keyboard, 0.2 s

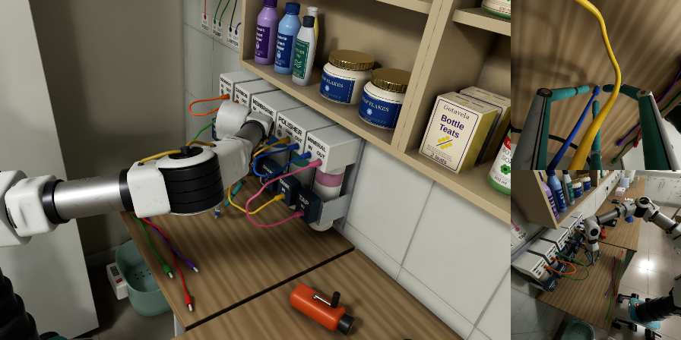R -51 725 929, -10 99 8, -90 -5 -44, 31, tips 0 -22 199, 19 11 199, -19 11 199. Base. Camera 780, 4 54 84, 100 -8 0

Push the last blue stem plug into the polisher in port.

> a1 f4 w2 x12 thumb 0 6 -2 index -7 -4 -3 middle 7 -4 -3
